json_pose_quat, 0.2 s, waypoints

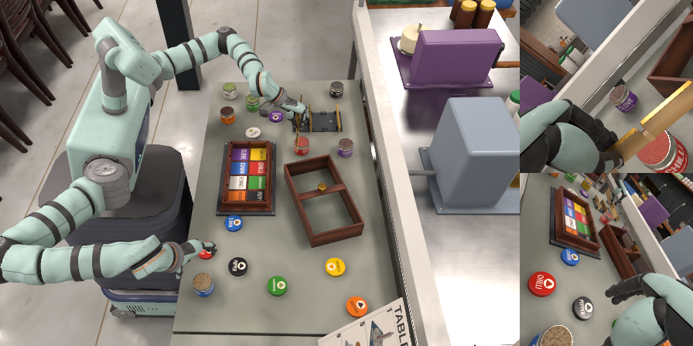R 350 -400 953, 0 0 -100, 70 71 0, 81, tips 13 -10 103, 20 89 104, 6 90 105. L 617 139 899, 12 0 -99, -99 -1 -12, 0, tips 12 -32 104, 20 -43 106, 6 -44 105. Base. Camera 574 -879 1873, -6 64 -77, 100 4 -5
{"right": {"position": [0.350, -0.400, 0.953], "rotation": [0.000, -0.380, -0.925, 0.000], "gripper": 0.081, "thumb": [0.013, -0.010, 0.103], "index": [0.020, 0.089, 0.104], "middle": [0.006, 0.090, 0.105]}, "left": {"position": [0.617, 0.139, 0.899], "rotation": [0.042, -0.708, 0.703, -0.043], "gripper": 0.000, "thumb": [0.012, -0.032, 0.104], "index": [0.020, -0.043, 0.106], "middle": [0.006, -0.044, 0.105]}, "base": [0.000, 0.000, 0.000]}

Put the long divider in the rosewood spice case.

{"right": {"index": [0.019, 0.089, 0.104]}, "left": {"position": [0.574, 0.097, 0.905], "rotation": [0.039, -0.708, 0.704, -0.040], "thumb": [0.018, -0.065, 0.085], "index": [0.015, -0.026, 0.097], "middle": [0.003, -0.030, 0.095]}}
